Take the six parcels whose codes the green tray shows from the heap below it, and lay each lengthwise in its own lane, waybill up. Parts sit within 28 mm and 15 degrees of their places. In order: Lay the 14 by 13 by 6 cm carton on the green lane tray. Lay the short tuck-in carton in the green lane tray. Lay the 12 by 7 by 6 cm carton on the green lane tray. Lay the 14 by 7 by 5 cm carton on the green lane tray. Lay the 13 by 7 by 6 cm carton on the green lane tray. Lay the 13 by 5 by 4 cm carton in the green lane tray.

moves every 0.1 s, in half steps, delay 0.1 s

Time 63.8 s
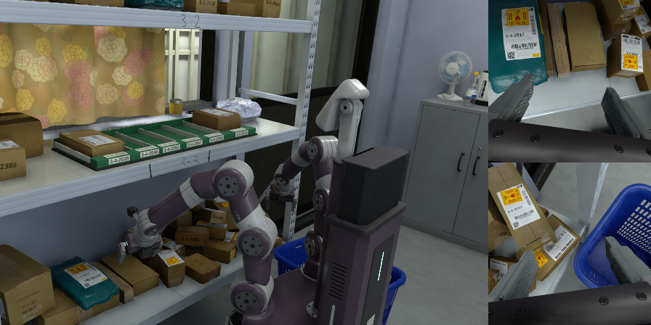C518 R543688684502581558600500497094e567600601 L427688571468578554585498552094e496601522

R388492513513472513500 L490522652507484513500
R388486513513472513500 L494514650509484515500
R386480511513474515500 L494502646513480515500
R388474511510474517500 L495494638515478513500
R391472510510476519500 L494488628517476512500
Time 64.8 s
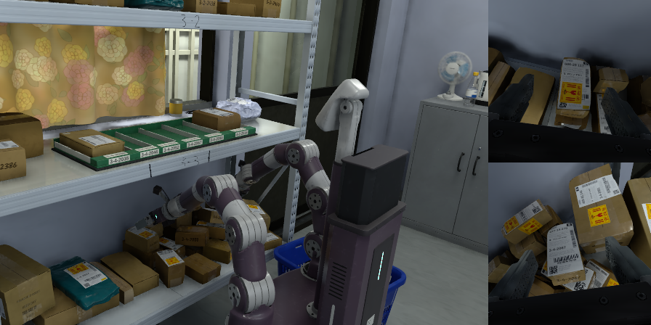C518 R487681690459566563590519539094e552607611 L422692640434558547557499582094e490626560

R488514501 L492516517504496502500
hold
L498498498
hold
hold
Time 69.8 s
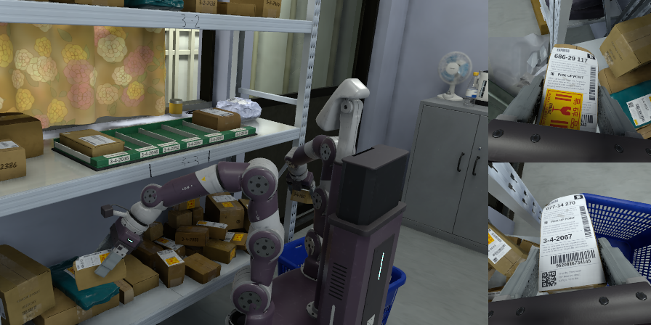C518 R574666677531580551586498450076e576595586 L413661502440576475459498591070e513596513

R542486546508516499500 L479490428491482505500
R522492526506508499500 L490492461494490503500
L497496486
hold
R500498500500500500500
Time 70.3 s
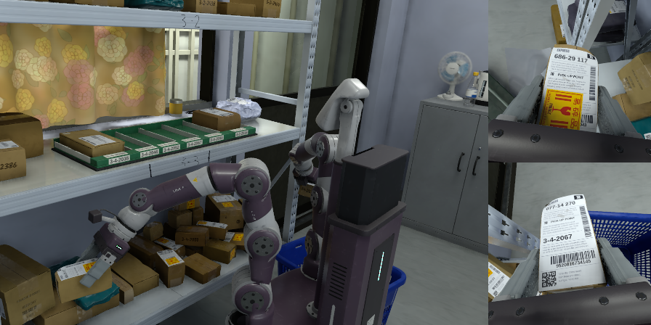C518 R580665684536578551582500443076e575595591 L410660492441574467452501587070e510596513

hold
R502498500
hold
R500494500 L500492498
R500484500e500486500 L500484498e502486500
R500474500e500474500 L502474500e500474500
R502466498e500464500 L502466500e500464500
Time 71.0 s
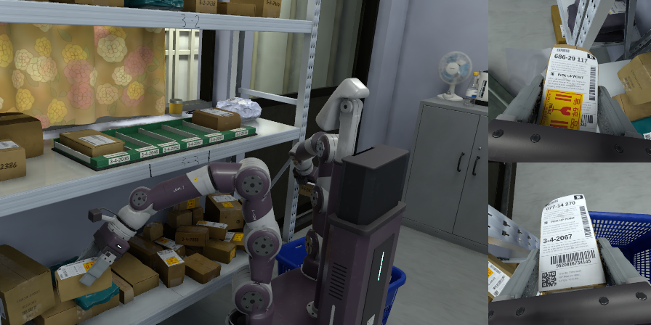C518 R580663684536578551582499443076e575592591 L410658492441574467452501588070e510593513

R500458498e500460500 L500460500e500460500
R500448500e500456498 L500448498e502456500
R500446500e500456498 L502444500e504456500
R502448500e500456498 L502448500e504456500
R502454500e500456498 L500454500e500456500
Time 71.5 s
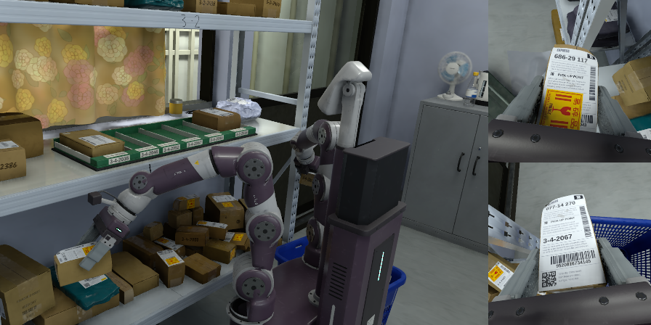C518 R579651684536578551582500443076e575581591 L410646492441574467452501587070e511582513

R500456500e500456500 L498456498e500456500
R500456498e500456500 L500456500e500456500
R500454498e500456500 L500454500e502456500
R502452500e500456500 L500454500e502454500
R502458500e500458500 L502458498e500456500
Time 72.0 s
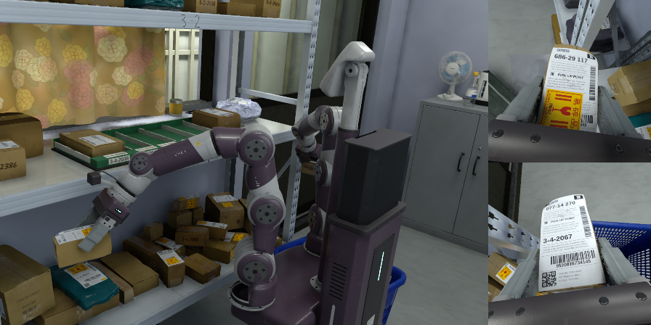C518 R580639684536578551582499443076e575569591 L410634492441574467452501588070e510570513

R500458500e500458500 L502456500e502458500
R500458500e500458500 L500456500e500458500
R500454500e500458500 L500456500e500458500
R500458498e500458500 L500460498e500458500
R502456498e500458500 L502458498e502458500
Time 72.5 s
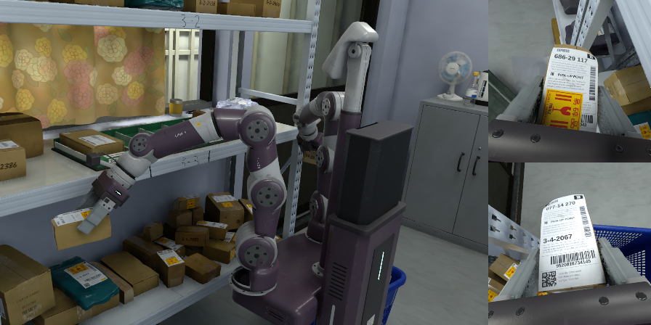C518 R579627684536578551582499443076e575558591 L410623492441574467452501588070e510559513

R502458500e500458500 L502456500e502458500
R500458500e500458500 L500456500e502458500
R500456500e500458500 L500456500e500458500
R500454498e500458498 L500456498e502458500
R502454498e500458498 L502454500e502458500
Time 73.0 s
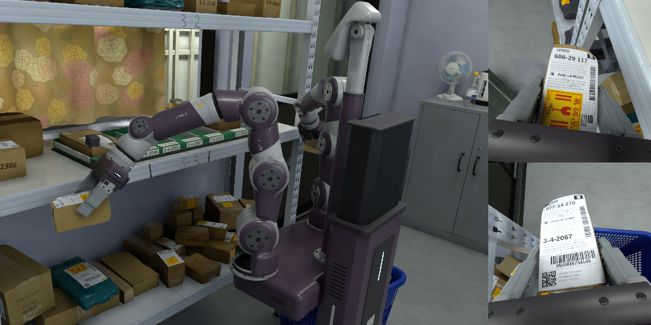C518 R579616684536578551582499443076e575547591 L410612492441574467452501588070e510548513

R502458500e500458500 L502458500e500458500
R500460500e500458502 L500458500e500458500
R500464500e500458502 L500462498e498458500
R500470500e500460504 L500470498e498460500
R500480500e500472502 L500480500e498472500
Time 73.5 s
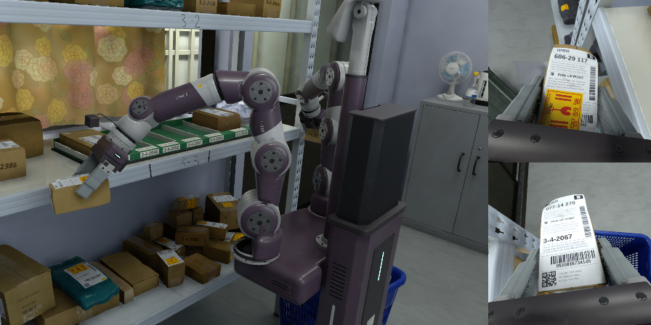C518 R580606684536578551582499443076e575536591 L410601492441574467452500588070e510537513

R500490498 L502490500
hold
hold
hold
hold
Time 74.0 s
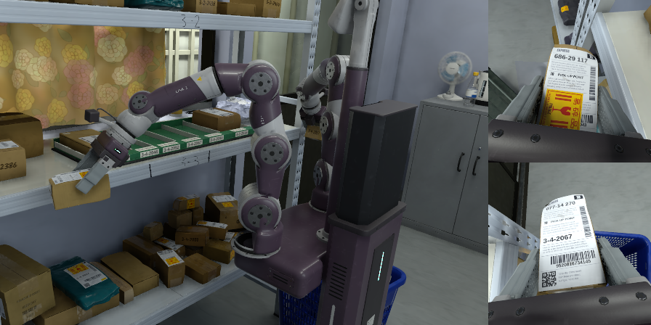C518 R580605684536578551582499443076e575534591 L410600492441574467452501588070e510536513

R488484483502494504500 L508486519502506504500
R469468463503488510500 L516472540503514506500
R449452443502480516500 L525460559505524509500
R432440433504474518500 L529454573507530509500
R416434434504468518500 L534452588505532507500
R405434441504462518500 L535452596504536504500
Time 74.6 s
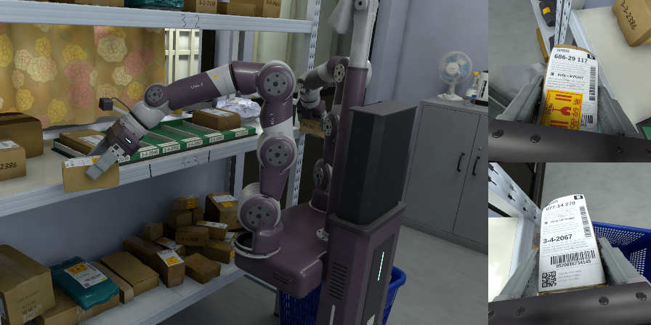C518 R567594672519579559590511457076e582535572 L415591505431570480468495594070e524535512

R394436456506458517500 L534456602504538502500
R386440469509458513500 L532458606502538500500
R381448485511458507500 L530464607500538498500
R378454496514458503500 L530468609500538498500
R373458502518458504500 L530474611500536500500
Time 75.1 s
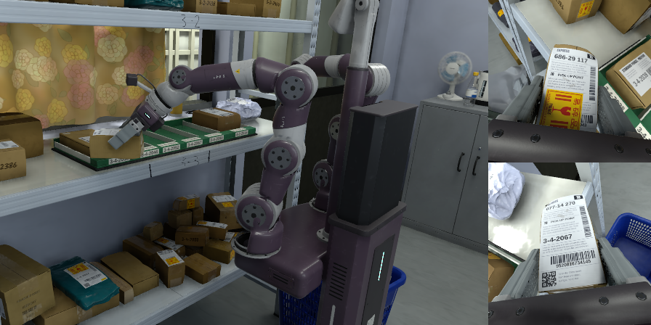C518 R538578663489574566597521493076e588536572 L424580532428569504500494600070e531536507

R373462502520458504500 L527478613500536502500
R372462494524460504500 L525482615500534504500
R373462484526462506500 L521488615501532506500
R370466472526462506500 L517492616503532506500
R371474464526462506500 L511494618503534506500
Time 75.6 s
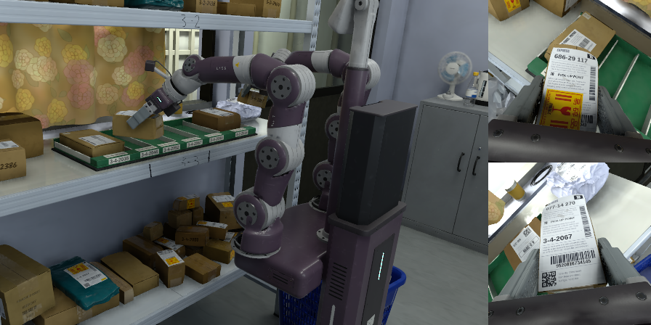C518 R505569661463560571593521531076e583535581 L431576561429567524529496596070e525535506

R372484454524462506500 L505498617502534504500
R377496446520462504500 L501502615500534504500
R382514436516464498500 L495506614500534502500
R390532429513464493500 L491510612500532502500
R406552429507468487500 L487516599500530502500
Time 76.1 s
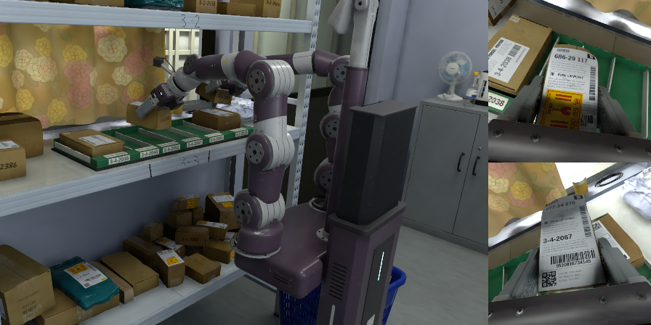C518 R472569648441547565578512561076e571534587 L431577592438565543555498583070e512535517

R426564433504472484500 L486522585500526500500
R449560447500478484500 L487530557500516500500
R469546463497486488500 L489534529
R488524479499492494500 L495522508
L500506500
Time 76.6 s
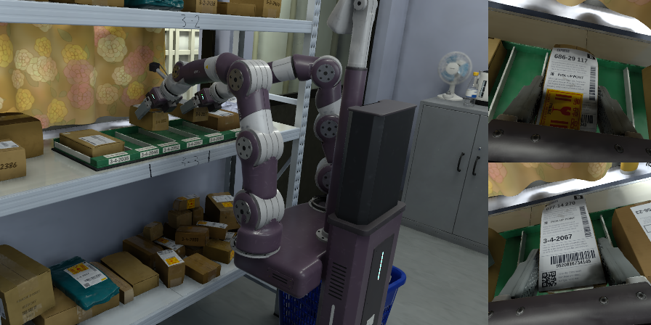C518 R457583635436555554566502575076e561536588 L427584607444566551567499575070e504537526

hold
R502498498500500500500
hold
hold
R502496500 L498516502496500500500
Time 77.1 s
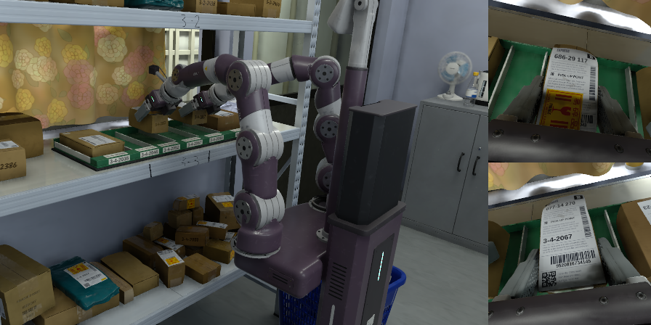C518 R457583634436555554565502576076e561536588 L426584607444565551567499574070e504537526

L494534503494498499500
L494538503
L496530502498500500500
L498524502
L500520502
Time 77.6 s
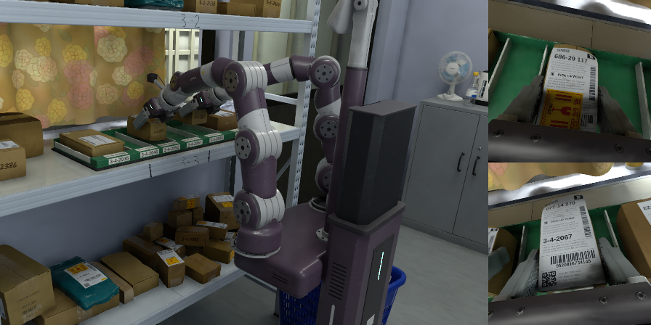C518 R457583634436555554565502576076e561536588 L425592608444567549566501575070e501538530

L502512500
L502504498
hold
hold
L502500500500500500510
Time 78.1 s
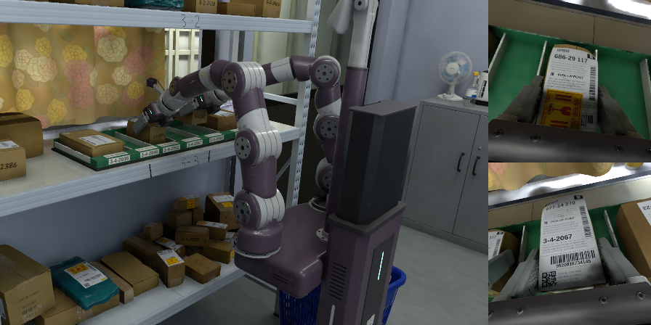C518 R457583634436555554565502576076e561536588 L425595609444567549566500575070e501538530

L502500500500500500509
hold
hold
L504484496
L509462493
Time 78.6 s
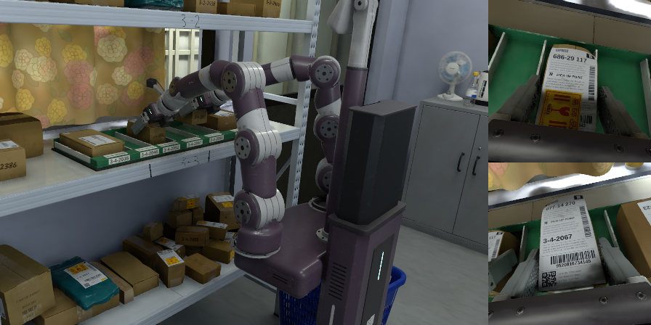C518 R457583634436555554565502576076e561536588 L425595609445567549566500575079e501538530

L513438489500500502500
L517422486500500504500
L517422486503500512500
L515444487506500525500
L515460493509502533500
